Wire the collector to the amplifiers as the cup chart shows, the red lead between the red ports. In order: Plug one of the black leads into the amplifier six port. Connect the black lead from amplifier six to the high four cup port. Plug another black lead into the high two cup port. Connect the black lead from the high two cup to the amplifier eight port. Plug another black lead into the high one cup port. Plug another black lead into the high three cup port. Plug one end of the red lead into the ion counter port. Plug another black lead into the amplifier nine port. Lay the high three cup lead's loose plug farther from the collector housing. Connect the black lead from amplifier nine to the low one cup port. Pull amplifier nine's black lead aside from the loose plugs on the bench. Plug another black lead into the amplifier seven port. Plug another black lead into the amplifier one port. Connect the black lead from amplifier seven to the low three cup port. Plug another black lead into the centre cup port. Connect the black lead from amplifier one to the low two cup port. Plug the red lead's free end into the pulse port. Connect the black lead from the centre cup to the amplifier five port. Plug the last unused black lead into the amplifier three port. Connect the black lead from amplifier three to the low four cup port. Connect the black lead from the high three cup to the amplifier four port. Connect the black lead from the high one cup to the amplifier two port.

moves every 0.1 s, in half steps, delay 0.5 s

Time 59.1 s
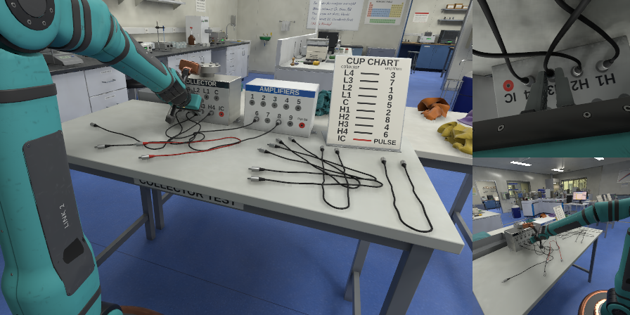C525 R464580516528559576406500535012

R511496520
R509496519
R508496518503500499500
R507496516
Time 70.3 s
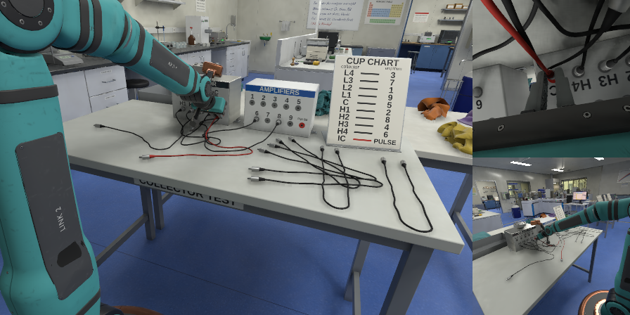C525 R485580510527559576406500534012

hold
R502498501
R501498498500500500500
R499498497
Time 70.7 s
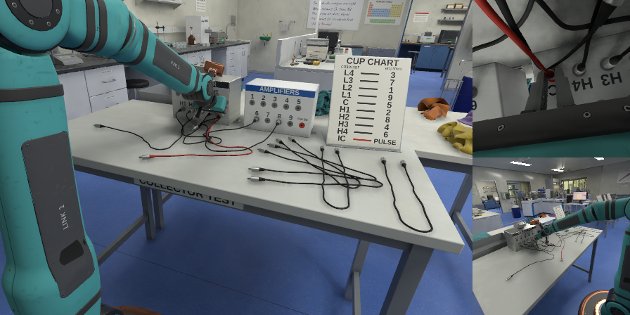C525 R486580513527559576406499534012

hold
hold
R502498501504502498500
R502498504506502497500
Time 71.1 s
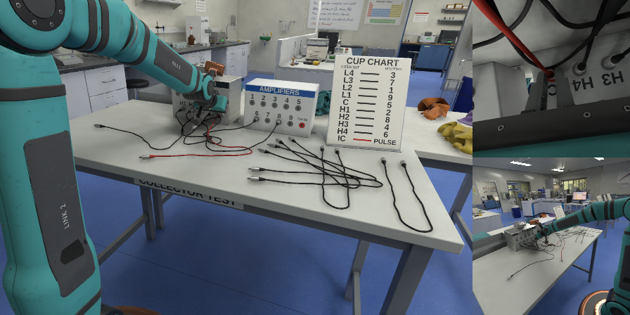C525 R486580514527559576406499534012

R504498505508502498500
R503496506505500499500
hold
hold
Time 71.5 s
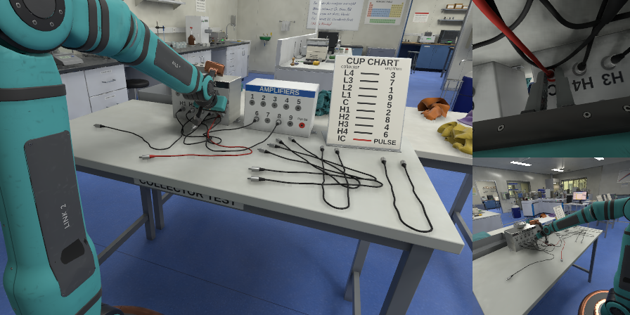C525 R486580514527559576406499534012

hold
R502498501
R500498496501500498500
hold
